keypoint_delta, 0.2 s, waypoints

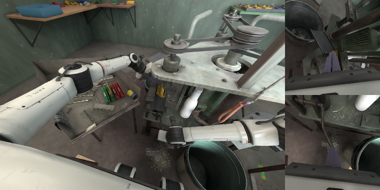R 153 653 209, 7 97 23, 97 -1 -26, 0. L 117 466 534, 70 71 8, 71 -68 -19, 1. Head 15 48. Camera 1080, 0 74 67, 100 0 0

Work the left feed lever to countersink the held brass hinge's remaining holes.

R501494500500500502500500502 L500502500496503501503497499
